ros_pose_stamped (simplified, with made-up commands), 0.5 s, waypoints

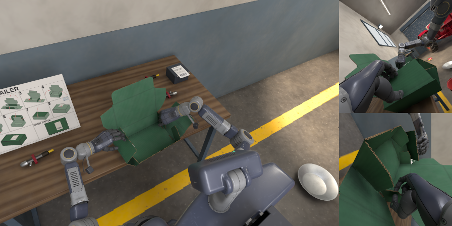R 578 -212 54, 56 0 -83, 4 100 2, 0, tips 19 37 105, 21 51 107, 6 45 62, -10 43 56, -22 41 51. L 549 70 108, -1 -71 -70, 1 70 -71, 44, tips 15 -17 125, 21 -76 126, 4 -77 125, -13 -77 122, -28 -79 109. Base. Camera -49 333 1085, 48 -45 -75, -60 -79 9
right_pose: {position: {x: 0.5784, y: -0.2120, z: 0.0540}, orientation: {x: 0.024, y: 0.955, z: 0.005, w: 0.294}}
right_gripper: {position: 0.0000}
right_thumb: {thumb_x: 0.0186, thumb_y: 0.0374, thumb_z: 0.1053}
right_index: {index_x: 0.0211, index_y: 0.0513, index_z: 0.1074}
right_middle: {middle_x: 0.0064, middle_y: 0.0451, middle_z: 0.0623}
right_ring: {ring_x: -0.0101, ring_y: 0.0433, ring_z: 0.0557}
right_little: {little_x: -0.0218, little_y: 0.0415, little_z: 0.0509}
left_pose: {position: {x: 0.5485, y: 0.0696, z: 0.1075}, orientation: {x: -0.006, y: -0.923, z: 0.386, w: 0.003}}
left_gripper: {position: 0.0442}
left_thumb: {thumb_x: 0.0149, thumb_y: -0.0170, thumb_z: 0.1245}
left_index: {index_x: 0.0209, index_y: -0.0760, index_z: 0.1256}
left_middle: {middle_x: 0.0042, middle_y: -0.0765, middle_z: 0.1252}
left_ring: {ring_x: -0.0128, ring_y: -0.0767, ring_z: 0.1220}
left_little: {little_x: -0.0278, little_y: -0.0792, little_z: 0.1093}
base: {forward: 0.0000, left: 0.0000, turn_left: 0.000}

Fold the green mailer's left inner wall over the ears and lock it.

right_pose: {position: {x: 0.5729, y: -0.2117, z: 0.0457}, orientation: {x: 0.022, y: 0.946, z: 0.006, w: 0.322}}
right_thumb: {thumb_x: 0.0196, thumb_y: 0.0425, thumb_z: 0.1038}
right_index: {index_x: 0.0210, index_y: 0.0440, index_z: 0.1025}
right_middle: {middle_x: 0.0064, middle_y: 0.0444, middle_z: 0.0631}
right_ring: {ring_x: -0.0102, ring_y: 0.0436, ring_z: 0.0555}
right_little: {little_x: -0.0213, little_y: 0.0411, little_z: 0.0512}
left_pose: {position: {x: 0.5479, y: 0.0429, z: 0.1120}, orientation: {x: -0.006, y: -0.960, z: 0.279, w: 0.001}}
left_gripper: {position: 0.0443}
left_thumb: {thumb_x: 0.0147, thumb_y: -0.0178, thumb_z: 0.1247}
left_index: {index_x: 0.0209, index_y: -0.0769, index_z: 0.1256}
left_middle: {middle_x: 0.0042, middle_y: -0.0758, middle_z: 0.1244}
left_ring: {ring_x: -0.0128, ring_y: -0.0765, ring_z: 0.1220}
